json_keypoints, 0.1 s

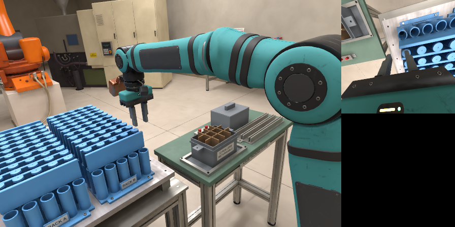R 673 -270 199, -1 -1 -100, 38 92 -1, 35. Camera 211 358 536, 43 -82 -38, -90 -44 -8
{"arm": {"points": [673.3, -269.3, 318.7, 662.1, -295.5, 198.9, 683.2, -244.6, 198.5]}}

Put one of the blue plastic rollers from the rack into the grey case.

{"arm": {"points": [689.1, -253.1, 317.7, 678.5, -278.5, 197.7, 699.7, -227.6, 197.7]}}
